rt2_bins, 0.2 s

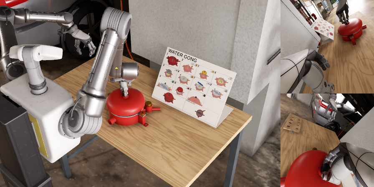R 507 -16 152, 0 0 -100, 58 82 0, 21, tips 15 31 134, 26 68 135, 6 69 135, -11 47 60. L 608 402 177, 0 0 -100, -49 87 0, 49, tips 13 -18 134, 25 -84 135, 7 -83 135, -11 -43 71. Base. Camera -487 -1056 1273, 57 54 -62, 66 -75 -3

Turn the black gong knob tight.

0 128 128 128 128 128 138 205 127 116 131 129 134 130 128 135 130 128 128 128 128 128 128 128 128 128 134 128 128 128 128 128 128 128 128 128 128 128 128 128 128 128
